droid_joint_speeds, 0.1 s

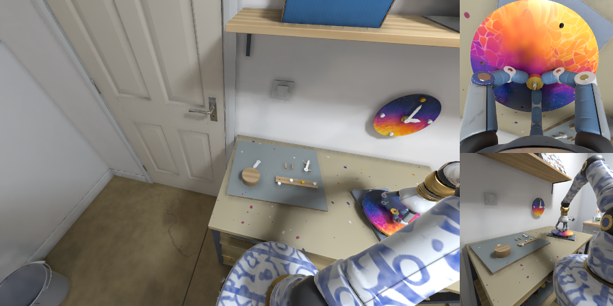R joints 49 39 8 88 -6 54 -143, 435 -360 47, 0 1 -100, -23 97 1, 26, tips 0 -23 133, 16 8 133, -18 11 132. Torso joints 523. Base. Camera 16 171 686, 65 17 -74, 25 -97 0

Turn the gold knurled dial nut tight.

[-0.26, -0.04, -0.40, 0.04, 0.34, -0.05, 1.60, 0.86, 0.000, 0.032, -0.019, -0.026, -0.011, -0.027, 0.047, -0.022, -0.021, 0.000, 0.000, 0.000, 0.00]
